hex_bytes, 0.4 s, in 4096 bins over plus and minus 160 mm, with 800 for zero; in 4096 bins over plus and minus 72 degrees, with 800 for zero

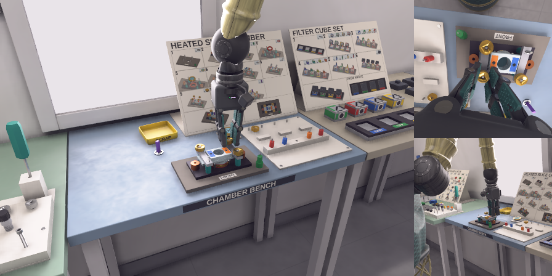R 47 372 685, -1 100 -1, -98 -1 -19, 20. Base. Camera 440, -1 48 88, 100 2 0

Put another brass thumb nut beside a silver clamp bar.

805809802807806CEABB6800800800
